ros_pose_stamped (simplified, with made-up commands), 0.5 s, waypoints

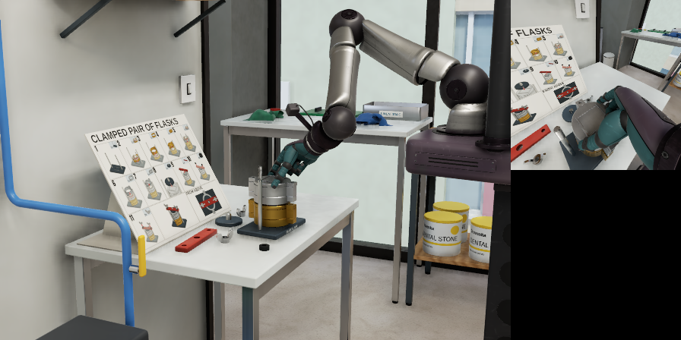R 453 226 133, 48 34 -81, 64 -77 5, 59, tips 18 -3 125, 14 96 126, 6 45 62, -10 43 56, -22 41 51. Camera -390 1562 482, 55 -81 -20, -83 -56 0
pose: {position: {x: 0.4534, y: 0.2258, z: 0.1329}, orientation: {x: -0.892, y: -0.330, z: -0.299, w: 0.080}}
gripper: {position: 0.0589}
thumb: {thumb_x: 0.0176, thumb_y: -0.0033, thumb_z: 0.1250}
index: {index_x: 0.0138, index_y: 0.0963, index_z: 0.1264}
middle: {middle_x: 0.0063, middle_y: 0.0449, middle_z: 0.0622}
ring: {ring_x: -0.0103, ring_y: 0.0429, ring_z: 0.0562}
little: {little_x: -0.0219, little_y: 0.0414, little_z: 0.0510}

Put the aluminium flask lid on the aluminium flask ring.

pose: {position: {x: 0.4529, y: 0.2254, z: 0.1302}, orientation: {x: -0.892, y: -0.330, z: -0.300, w: 0.079}}
gripper: {position: 0.0452}
thumb: {thumb_x: 0.0200, thumb_y: -0.0033, thumb_z: 0.1251}
index: {index_x: 0.0134, index_y: 0.0963, index_z: 0.1264}
middle: {middle_x: 0.0063, middle_y: 0.0449, middle_z: 0.0621}
ring: {ring_x: -0.0107, ring_y: 0.0425, ring_z: 0.0558}
little: {little_x: -0.0213, little_y: 0.0410, little_z: 0.0514}
